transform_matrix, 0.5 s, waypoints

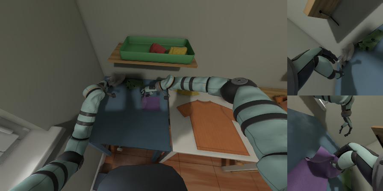R 583 -40 831, 12 28 -95, 14 95 29, 1, tips 13 35 103, 17 49 104, 4 48 104. L 611 213 882, 37 4 -93, -92 -12 -37, 35, tips 13 -16 105, 18 -63 105, 3 -63 105. Base. Head -3 41. Camera 154 -4 1345, 64 -4 -76, -5 -100 1
right matrix: -0.983 0.139 0.121 0.583 0.168 0.946 0.278 -0.040 -0.076 0.294 -0.953 0.831; gripper: 0.001; thumb: 0.013 0.035 0.103; index: 0.017 0.049 0.104; middle: 0.004 0.048 0.104
left matrix: 0.129 -0.919 0.372 0.611 -0.992 -0.123 0.040 0.213 0.009 -0.374 -0.927 0.882; gripper: 0.035; thumb: 0.013 -0.016 0.105; index: 0.018 -0.063 0.105; middle: 0.003 -0.063 0.105
base: 0.000 0.000 0.000
head: -0.049 0.719

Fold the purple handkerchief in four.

right matrix: -0.984 0.145 0.106 0.580 0.173 0.918 0.356 -0.070 -0.046 0.368 -0.929 0.826; gripper: 0.000; thumb: 0.014 0.036 0.102; index: 0.018 0.048 0.104; middle: 0.004 0.048 0.105
left matrix: 0.129 -0.919 0.372 0.611 -0.992 -0.123 0.041 0.213 0.008 -0.374 -0.927 0.882; thumb: 0.013 -0.015 0.105
